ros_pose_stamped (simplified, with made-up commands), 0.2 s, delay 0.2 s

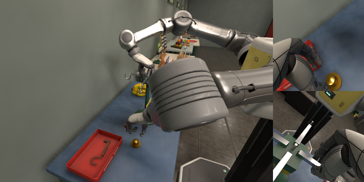R 580 43 309, -1 5 -100, -100 1 1, 7, tips 16 37 134, 25 60 135, 7 60 135, -11 47 60. L 561 217 89, 0 0 -100, -100 1 0, 43, tips 14 -21 134, 25 -80 136, 7 -80 135, -11 -43 71. Base. Camera 387 704 616, 30 -82 -48, -93 -36 3
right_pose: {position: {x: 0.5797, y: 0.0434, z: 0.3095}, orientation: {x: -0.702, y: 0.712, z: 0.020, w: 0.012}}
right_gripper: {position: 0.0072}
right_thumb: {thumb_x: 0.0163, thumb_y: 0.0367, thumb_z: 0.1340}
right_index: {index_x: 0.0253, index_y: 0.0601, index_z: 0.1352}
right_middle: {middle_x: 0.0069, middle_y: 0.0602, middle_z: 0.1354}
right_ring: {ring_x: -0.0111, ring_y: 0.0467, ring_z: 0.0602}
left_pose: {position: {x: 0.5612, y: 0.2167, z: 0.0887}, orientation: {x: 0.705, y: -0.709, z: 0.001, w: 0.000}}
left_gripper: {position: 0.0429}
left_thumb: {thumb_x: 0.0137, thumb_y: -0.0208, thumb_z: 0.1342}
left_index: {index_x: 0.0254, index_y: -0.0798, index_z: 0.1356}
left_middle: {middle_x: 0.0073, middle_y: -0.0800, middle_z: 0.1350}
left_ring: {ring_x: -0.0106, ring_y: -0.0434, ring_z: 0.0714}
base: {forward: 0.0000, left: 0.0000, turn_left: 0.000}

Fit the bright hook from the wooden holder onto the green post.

right_pose: {position: {x: 0.5793, y: 0.0434, z: 0.3103}, orientation: {x: -0.710, y: 0.704, z: 0.020, w: 0.011}}
right_gripper: {position: 0.0097}
right_thumb: {thumb_x: 0.0162, thumb_y: 0.0355, thumb_z: 0.1341}
right_index: {index_x: 0.0263, index_y: 0.0613, index_z: 0.1352}
right_middle: {middle_x: 0.0063, middle_y: 0.0615, middle_z: 0.1353}
right_ring: {ring_x: -0.0111, ring_y: 0.0468, ring_z: 0.0602}
left_pose: {position: {x: 0.5611, y: 0.2169, z: 0.0888}, orientation: {x: 0.705, y: -0.709, z: 0.001, w: 0.000}}
left_gripper: {position: 0.0404}
left_thumb: {thumb_x: 0.0137, thumb_y: -0.0218, thumb_z: 0.1342}
left_index: {index_x: 0.0254, index_y: -0.0779, index_z: 0.1356}
left_middle: {middle_x: 0.0070, middle_y: -0.0789, middle_z: 0.1350}
left_ring: {ring_x: -0.0106, ring_y: -0.0434, ring_z: 0.0715}
base: {forward: 0.0000, left: -0.0001, turn_left: 0.000}
